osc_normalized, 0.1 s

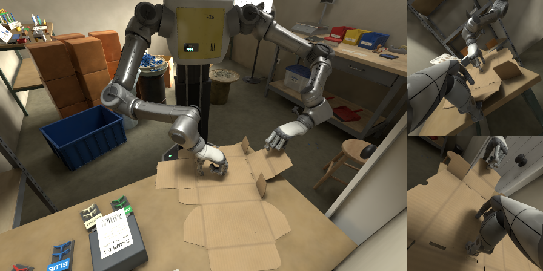R 629 -41 16, 7 -1 -100, 21 98 0, 44, tips 12 10 132, 16 92 133, 6 47 80, -11 44 71. L 602 213 74, 9 -34 -93, -24 90 -36, 28, tips 15 -19 122, 17 -81 123, 6 -47 80, -11 -43 72. Base. Camera 1121 -199 618, -76 18 -63, 20 98 3

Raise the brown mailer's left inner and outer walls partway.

[0.000, 0.000, 0.000, 0.000, 0.000, 0.000, 0.16, 0.000, 0.000, 0.000, 0.000, 0.000, 0.000, 0.000, 0.000, 0.000, 0.000, 0.000, 0.000, 0.009, -0.090, 0.082, 0.050, 0.014, 0.001, 0.49, 0.000, 0.000, 0.000, 0.000, 0.000, 0.000, 0.000, 0.000, 0.000, 0.000, 0.000, 0.000, 0.000, 0.000, 0.000]
